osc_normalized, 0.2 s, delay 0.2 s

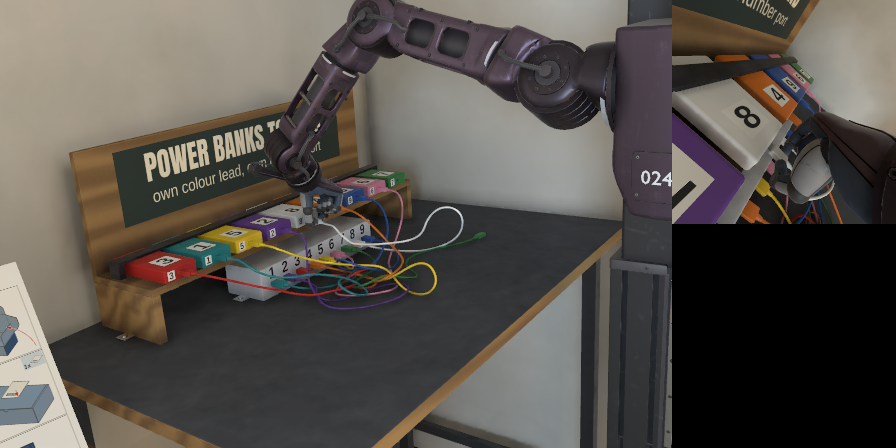R -32 -660 933, -7 -8 -99, -100 -6 8, 2, tips 15 29 90, 16 47 92, 5 38 52, -9 36 47, -18 35 43. Base. Camera 991 159 1322, -76 -58 -29, -58 81 -9

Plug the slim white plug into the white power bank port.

[0.001, -0.015, 0.003, -0.148, 0.015, 0.004, 1.00, 0.004, 0.020, -0.012, 0.004, -0.014, -0.019, 0.000, 0.000, 0.000, 0.000, 0.000, 0.000, 0.000, 0.000, 0.000, 0.000, 0.000, 0.000]
